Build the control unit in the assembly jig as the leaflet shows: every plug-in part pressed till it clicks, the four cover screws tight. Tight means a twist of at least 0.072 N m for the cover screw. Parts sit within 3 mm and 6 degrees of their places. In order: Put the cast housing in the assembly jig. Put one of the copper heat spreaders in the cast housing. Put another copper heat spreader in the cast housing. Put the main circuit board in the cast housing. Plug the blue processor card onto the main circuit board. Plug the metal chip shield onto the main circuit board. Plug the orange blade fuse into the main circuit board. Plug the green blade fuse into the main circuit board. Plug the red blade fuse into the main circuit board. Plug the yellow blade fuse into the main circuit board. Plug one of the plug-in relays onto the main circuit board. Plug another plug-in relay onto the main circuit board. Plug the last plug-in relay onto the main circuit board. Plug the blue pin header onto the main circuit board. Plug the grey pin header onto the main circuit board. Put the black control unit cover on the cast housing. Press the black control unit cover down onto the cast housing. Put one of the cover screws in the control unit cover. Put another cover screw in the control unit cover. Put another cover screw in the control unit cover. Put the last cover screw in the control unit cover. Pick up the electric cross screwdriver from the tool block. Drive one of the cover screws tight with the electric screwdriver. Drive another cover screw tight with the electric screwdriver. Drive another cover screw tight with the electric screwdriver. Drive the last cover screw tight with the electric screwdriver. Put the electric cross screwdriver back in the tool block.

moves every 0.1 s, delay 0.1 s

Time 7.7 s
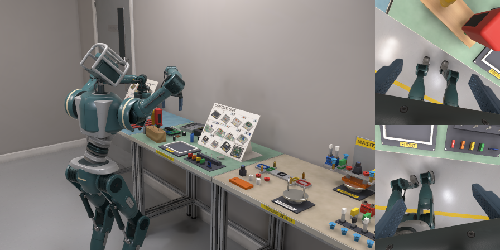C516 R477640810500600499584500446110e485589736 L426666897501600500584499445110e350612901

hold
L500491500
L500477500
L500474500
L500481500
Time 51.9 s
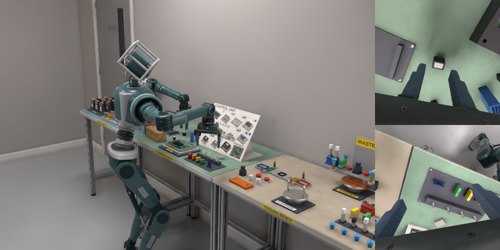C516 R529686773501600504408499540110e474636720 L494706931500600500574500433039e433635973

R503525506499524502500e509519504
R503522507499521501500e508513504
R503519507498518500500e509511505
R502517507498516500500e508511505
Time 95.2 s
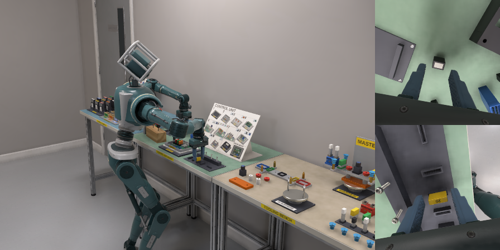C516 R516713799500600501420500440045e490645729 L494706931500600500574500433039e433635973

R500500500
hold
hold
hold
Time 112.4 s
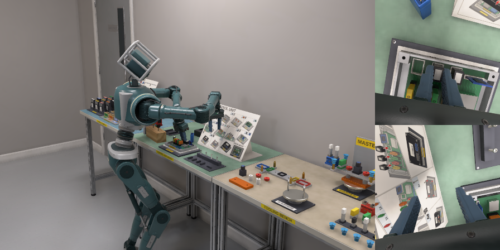C516 R542683848500600500420501439060e520639777 L495708871521596515560499420015e476641936

L500510500
L500512500
L500512500
L500500500500500500500
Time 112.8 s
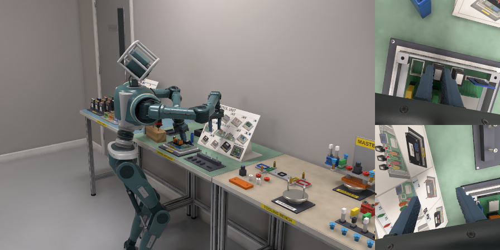C516 R542683848500600500420501439060e520639777 L495710871522596515560499420015e476642936

hold
hold
hold
hold
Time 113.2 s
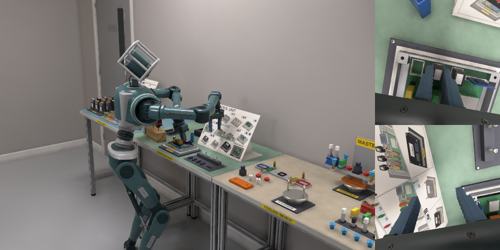C516 R542683848500600500420500439060e520639777 L495709871522596515560499420015e476642936

hold
L500501500500500501510
L500501500499500501507
hold
hold
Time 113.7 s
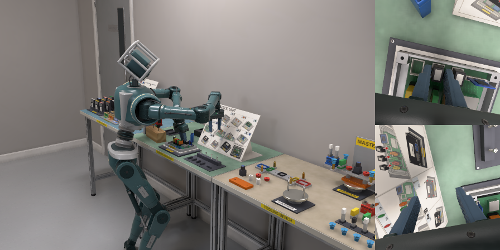C516 R543683848500600500420500439060e520639777 L495710871521597514560499420022e476642937

L500498500
L500489500
L498481503500498501500
L491484517496489505500
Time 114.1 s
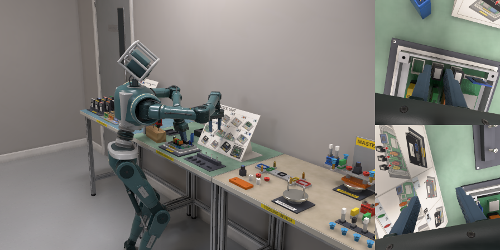C516 R543683848500600500420500439060e520639777 L495705871520597515561499421022e476640937

L482491532490478510510
L475497546485469513500
L471500553481465513500
L471502553479464511500
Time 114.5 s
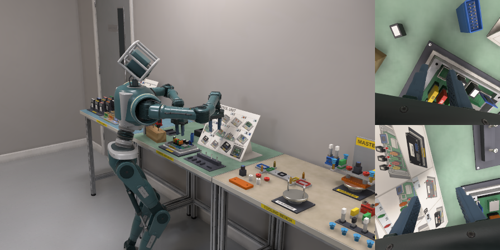C516 R543683848500600501420500439060e520639777 L485703890500600497588499453032e456643961

L474503549479465508500
L483505534486476505500
L492507517493488502500
L498506506498495501500
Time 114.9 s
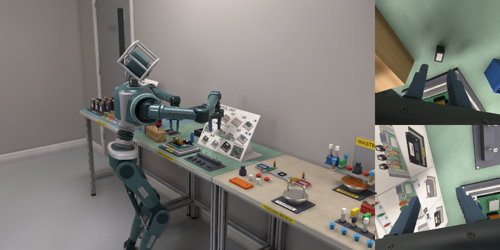C516 R542683848500600501420500439060e520639777 L477705905498597474599499489032e428645975

hold
L500500501500500500500
hold
hold
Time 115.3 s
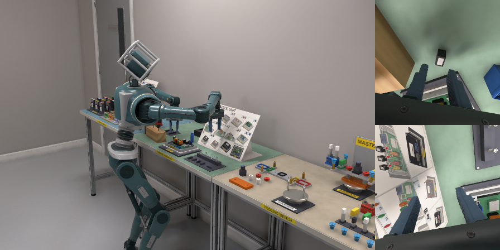C516 R542683848500600500420500439060e520639777 L477705905498596473599500490032e427645975

L502513499
L504524499
L502523500
L501517500
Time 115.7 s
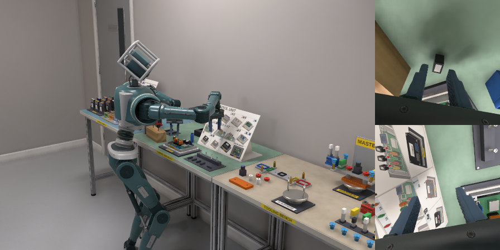C516 R543683848500600500420500439060e520639777 L478713905497596473599500490032e428649974

L500509500
hold
hold
L500500500500500500476
hold
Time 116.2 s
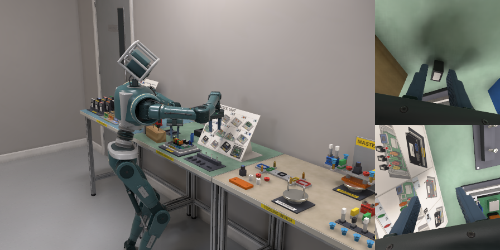C516 R542683848500600500420500439060e520639777 L478715905498596474599500490032e428650974

hold
hold
hold
hold
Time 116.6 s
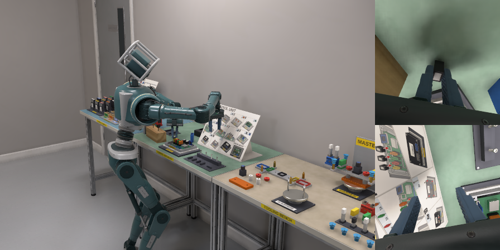C516 R542683848500600500420500439060e520639777 L478715905498596474599500490015e428650974

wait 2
L500493500501500499500
L500487499501501499500e502490501
L502485493500506500500e510492498
L506484484500513500500
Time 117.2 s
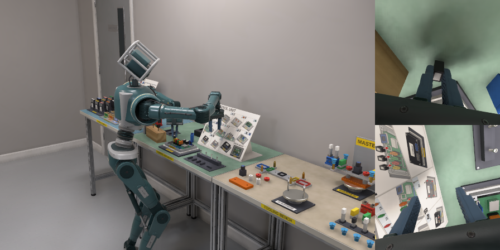C516 R542683848500600500420500439060e520639777 L478712905498597474599499488015e430647974

L513482471500524500500
L518480460500535500500
L519483455501540500500
L518488456500538500500
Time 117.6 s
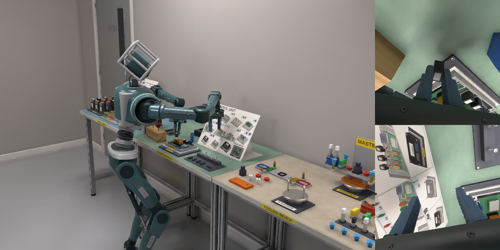C516 R542683848500600500420500439060e520639777 L483705893490597477590499456015e445646967

L514496466500529500500
L509504478500518500500
L505510490500508500500
L502512498
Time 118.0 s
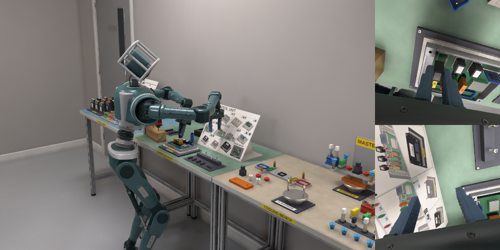C516 R543683848500600500420500439060e520639777 L489703878480597485560500420015e464647952

L500508500
hold
L500500500500501500500
hold
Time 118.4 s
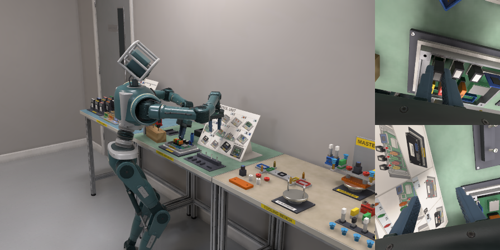C516 R542683848500600500420500439060e520639777 L489706877480597485560500420015e464648952

L500500500500500500500
hold
hold
L500501501499499500500
L500504501
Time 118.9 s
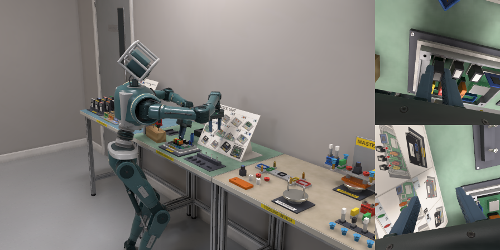C516 R543683848500600500420500439060e520639777 L490706878480597484560499420015e464649952

L500505500
L500506499
L500506500
L500506500
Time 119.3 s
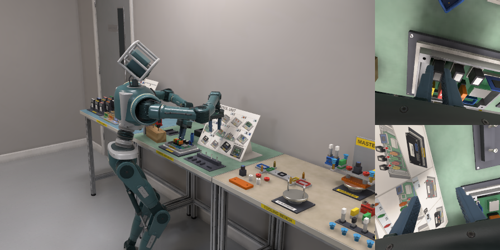C516 R542683848500600500420500439060e520639777 L490708878480597484560499420015e464650952

L500508500
L500510500e501500499
L500511500e501500499
L500511500e500504499
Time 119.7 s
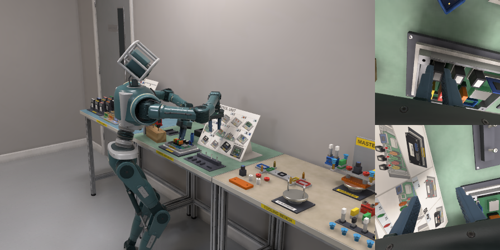C516 R542683848500600500420500439060e520639777 L490709877480597483560499420015e464649952

L500500500
R501501500
hold
hold
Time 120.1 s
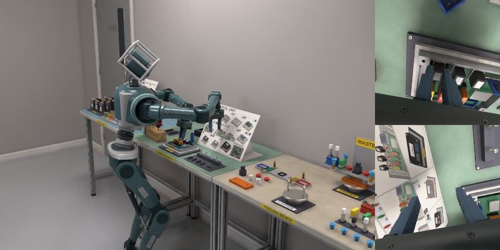C516 R543684848500600500420500439060e520639777 L490709877480597484560499420015e464649952

hold
hold
L500501500500500500510
L500501500500500500507
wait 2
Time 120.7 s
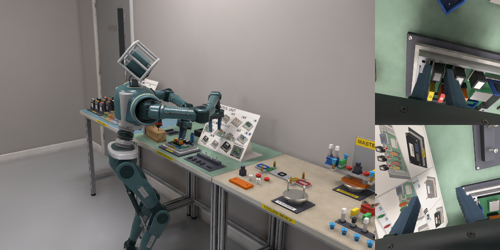C516 R543684848500600500420500439060e520639777 L490710878480597484560499420022e464650952

L500498500
L500490500
L500481501501498500500
L497474511502485498500
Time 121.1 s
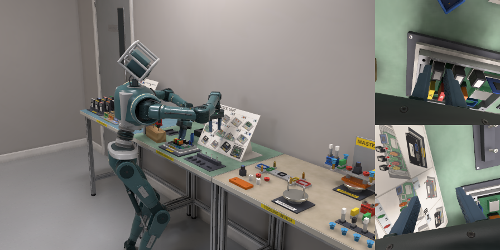C516 R543684848500600500420500439060e520639777 L490708877480597484560499420022e464649952

L494471523504469496514
L492472532506458496500
L491475536507454496500
R500500500 L489476540508453498500
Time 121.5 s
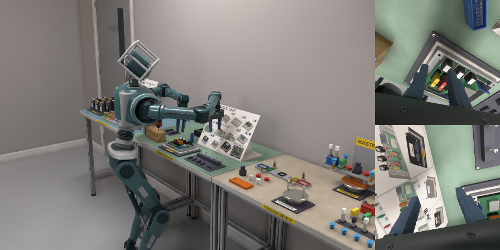C516 R542684848500600500420500439060e520639777 L487696886491598483587499451036e455641961

R499500502500499500500e500500499 L487475542508452499500e465479521
R490501514500493500500 L485477543509452501500e466479517
R479504529500486500500 L482479542509452503500
R471506540499480500500 L479482541508452504500
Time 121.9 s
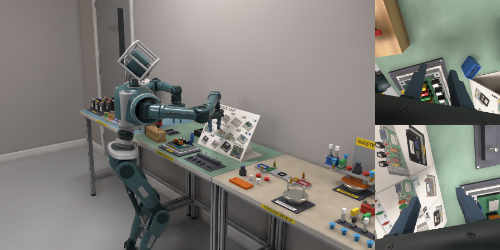C516 R539684852500600501425500434060e521640782 L481684907502600496596499529036e436632972

R467507545500478500500 L476486540507452505500
R465510546500478500500 L473491536506452506500
R464512545500479500500 L471494533505452508500
R465513546500479500500 L469496531504452509500
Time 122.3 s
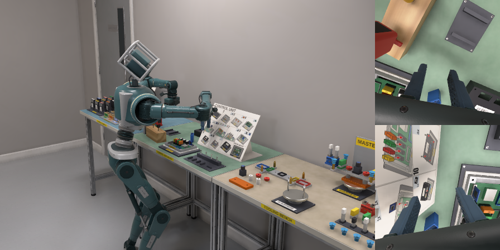C516 R525688872500600500450500413060e521642800 L470679923494600504551500586036e420631977

R467514547500479500500 L468498529503452509500
R469515547500479500500 L469500526501452509500
R471515545501480500500 L471502523499453508500
R481513532501486500500 L479504517499465506500
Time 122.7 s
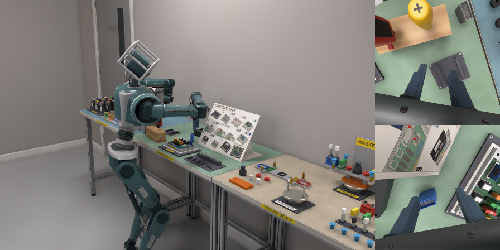C516 R512693890500600499477499403060e518643815 L458678934481598498489500599036e406633978

R491510516500493500500 L487507510499479504500
R498506505 L495505503500490502500
hold
R500500500501500500500 L500500500
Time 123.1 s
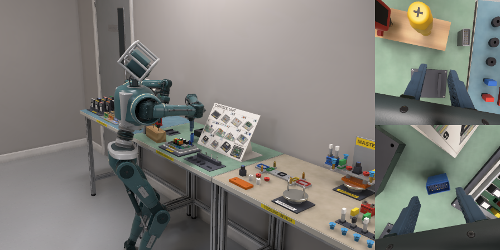C516 R507698899500600499490499400060e514645825 L451680939478597488453500588036e395635977

hold
R501501499
R502512499
R503524498
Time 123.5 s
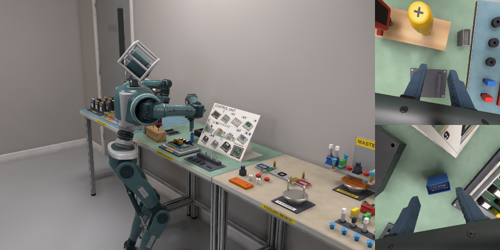C516 R507699899500600500490500400060e514646824 L451680939478597489453500588036e395635977

R502525498
R501518499
R500510500
hold
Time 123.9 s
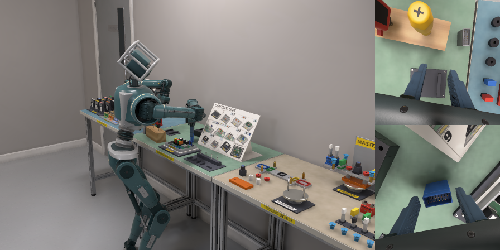C516 R508707898500600500490500400060e514650823 L451680939478597489453500588036e395635977

hold
R500500500500500500475
hold
hold
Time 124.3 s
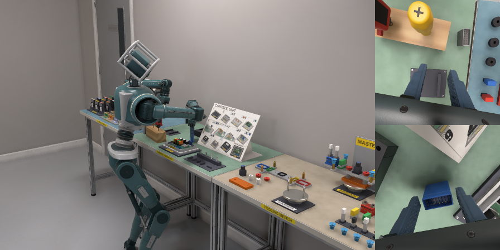C516 R508708898500600500490500400052e514650824 L451680939478597489453500588036e395635977

hold
hold
hold
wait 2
R500494500
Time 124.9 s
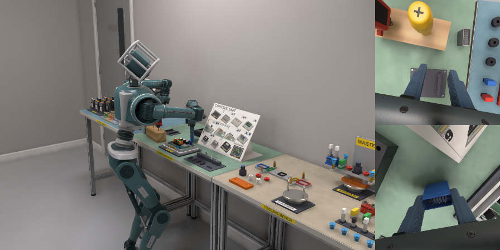C516 R508708898500600500490500400043e514650824 L451680939478597489453500588036e395635977

R499488498500499500500
R496482491500497500500
R492479482500493500500
R486476469500487500500
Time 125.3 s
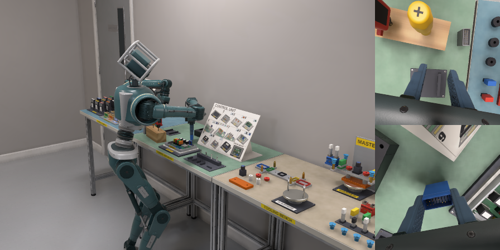C516 R506701894500600500496500400043e516647820 L451680939478597489453500588036e395635977

R481475458500483500500
R479477452500481501500
R478480451499479501500
R477485449499478500500
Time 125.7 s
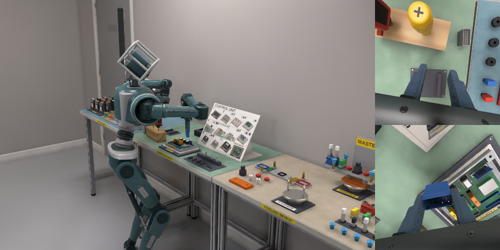C516 R497691874500600501524501403043e521642803 L451680939478597489453500588036e395635977

R476490448499478500500
R477500449499478501500
R478510452499479501500
R484517464499485500500
